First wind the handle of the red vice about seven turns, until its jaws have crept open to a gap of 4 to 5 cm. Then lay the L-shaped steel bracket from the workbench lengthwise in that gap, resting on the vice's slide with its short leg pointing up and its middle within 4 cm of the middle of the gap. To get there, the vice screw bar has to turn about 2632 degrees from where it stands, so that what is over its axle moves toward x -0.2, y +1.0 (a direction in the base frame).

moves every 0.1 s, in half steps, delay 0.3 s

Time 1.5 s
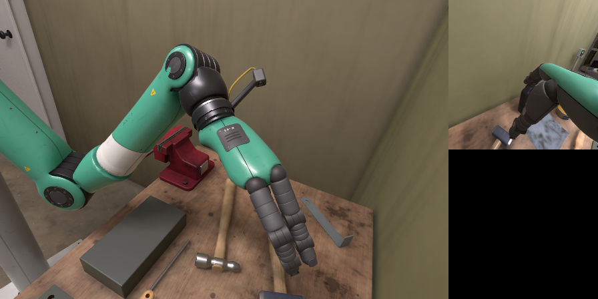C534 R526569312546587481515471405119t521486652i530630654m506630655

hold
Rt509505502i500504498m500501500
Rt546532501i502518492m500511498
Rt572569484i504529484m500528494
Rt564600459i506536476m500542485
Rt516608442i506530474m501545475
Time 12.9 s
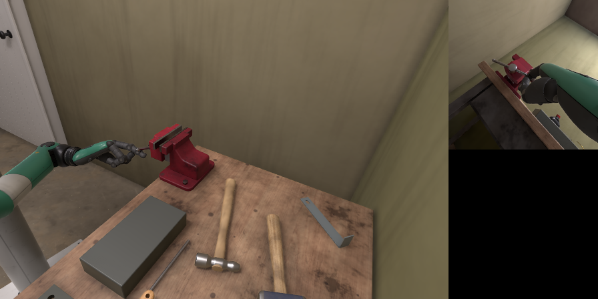C534 R432635417582549469556419518000t545596617i536627653m507550580

R540490579i506512495
R540520579i506512495
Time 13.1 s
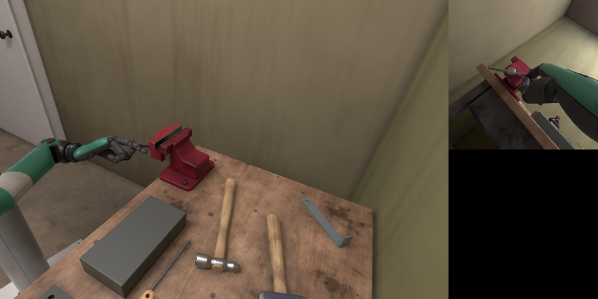C534 R433631420582549469555419518000t545596617i537628653m507550580

R530550566i507509496
R520572547i507506497
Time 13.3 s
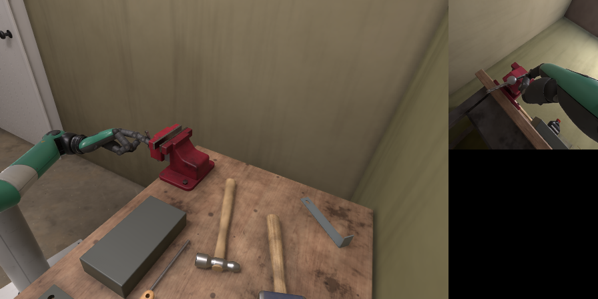C534 R437628428582549469555418517000t545596617i537631651m507550580

R504584517i507501499
R489586488i507500500
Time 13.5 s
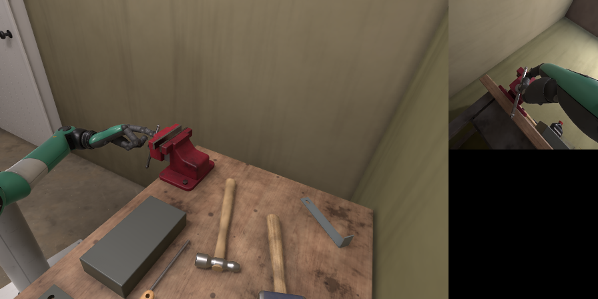C534 R441631436582549469555418516000t545596617i537639648m507550580

R474574459i506495502
R463554436i504492504
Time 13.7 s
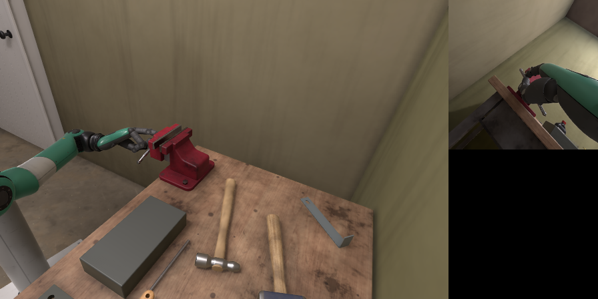C534 R443639439582548469554418516000t545596617i539646645m507550580

R458522424i500489506
R458490421i497487507
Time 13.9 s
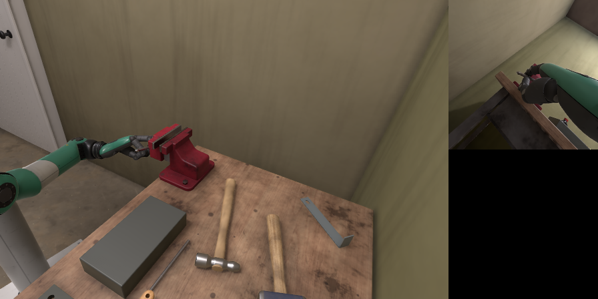C534 R441648437582548469554418516000t545596617i544651642m507550580

R464458432i494487507
R474434448i491489506
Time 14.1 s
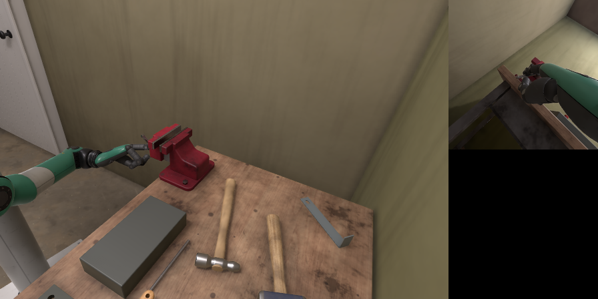C534 R437652430582549470555418518000t545596617i550651642m507550580

R490418475i489490505
R506412502i488493503
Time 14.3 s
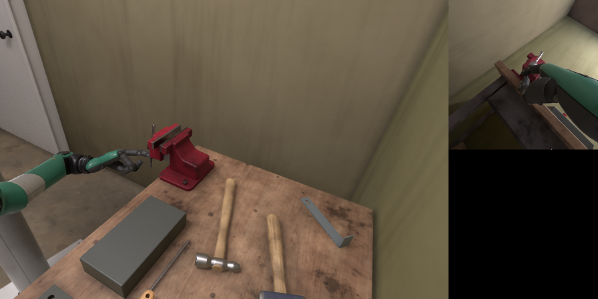C534 R433649422582549470556419519000t545596617i553644645m507550580

R519422533i489499501
R531440556i492503499
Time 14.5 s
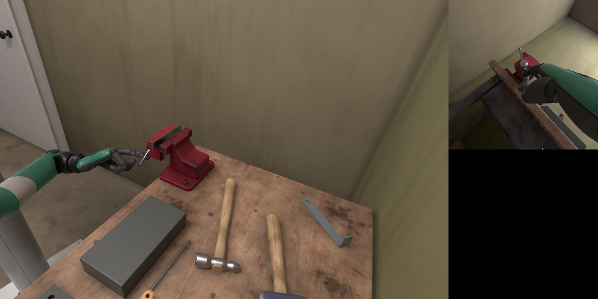C534 R430642418582550470556420520000t545596617i551632650m507550580

R540470572i495510498
R542502579i498516496
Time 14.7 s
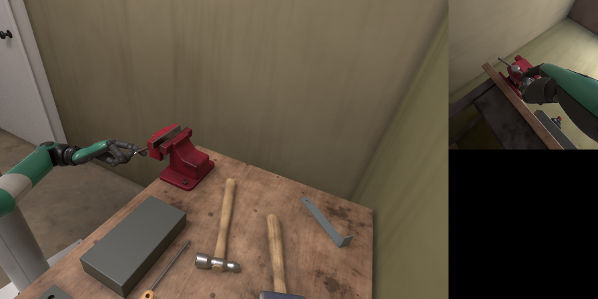C534 R431633420582549470556420520000t545596617i543621654m507550580

R539536574i500520496
R530562560i502517496
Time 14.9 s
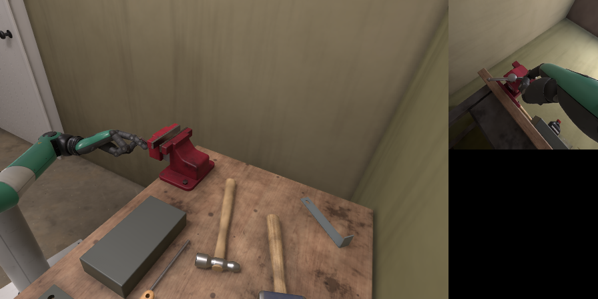C534 R434628427582549469555419519000t545596617i535614655m507550580

R514582533i506511497
R502592501i508505498
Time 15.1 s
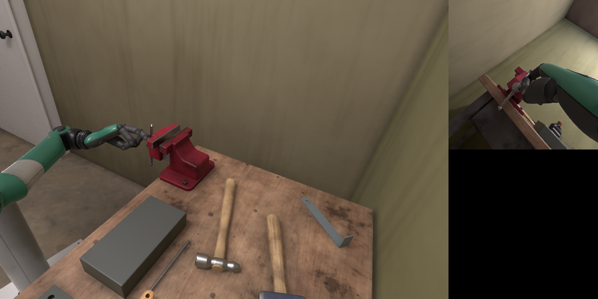C534 R438629434582548469555418517000t545596617i529622653m507550580

R487586470i509498501
R473570445i509494503
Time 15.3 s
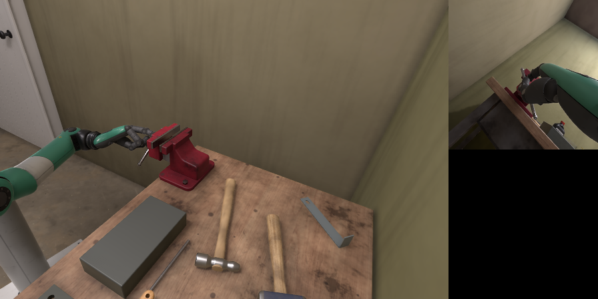C534 R441636440583547469553417516000t545596617i528641648m507550580

R462540427i506489506
R459510419i505481509
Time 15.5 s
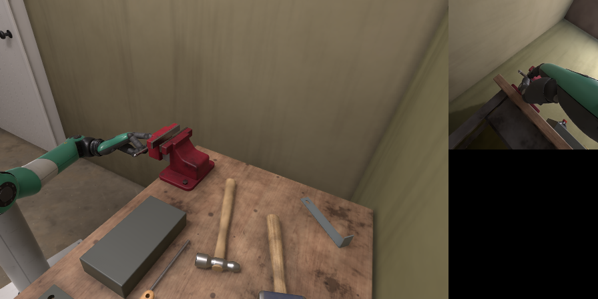C534 R440645439583547470553417516000t545596617i532651642m507550580

R463474423i500480510
R469446436i497481509
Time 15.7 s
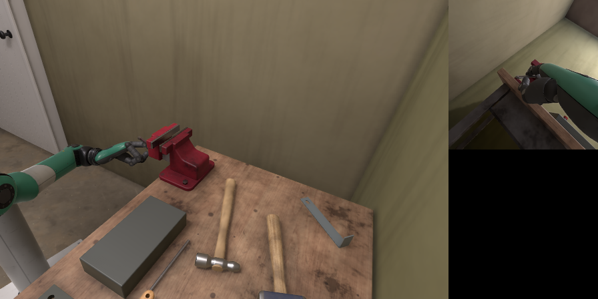C534 R437651433583548470554418517000t545596617i542654640m507550580

R483426461i494488505
R498414487i493493503
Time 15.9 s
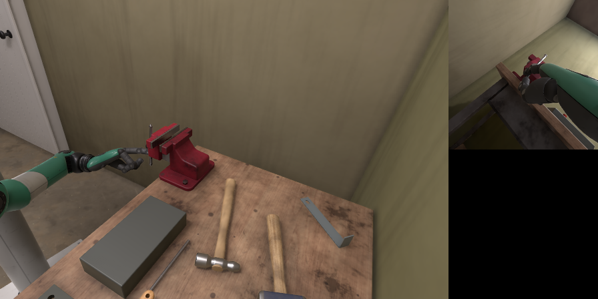C534 R432651425582549470555419519000t545596617i550646644m507550580

R513416519i493499501
R526430546i493504500
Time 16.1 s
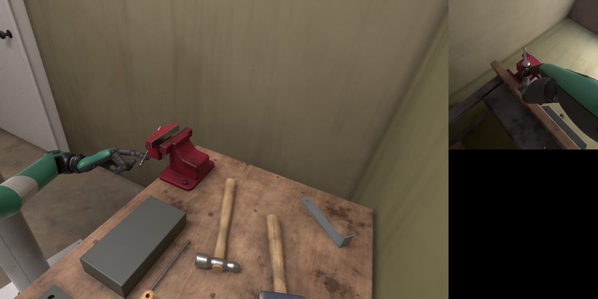C534 R429644420582549470556420520000t545596617i550631651m507550580

R536456566i494508499
R544486578i497514497
